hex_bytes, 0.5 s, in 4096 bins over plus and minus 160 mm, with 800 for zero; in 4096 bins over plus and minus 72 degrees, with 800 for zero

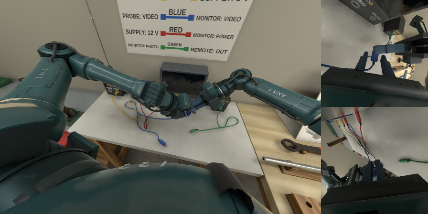R 129 340 322, -78 62 -9, 63 77 -14, 11. L 118 341 300, 67 69 28, 74 -64 -19, 37. Base. Head 26 46. Camera 1296, 0 72 70, 100 0 0

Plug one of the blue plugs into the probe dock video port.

800800800800800800FF38138027FA800800800FFF800800800800800
